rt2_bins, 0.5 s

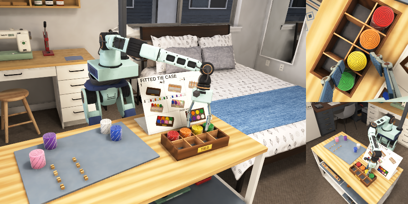R 669 203 864, 16 -18 -97, -75 -66 0, 76. Base. Camera 1470 -558 1474, -77 48 -42, 51 86 4

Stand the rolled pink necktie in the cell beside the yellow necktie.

0 115 61 159 128 129 134 114 128 128 128
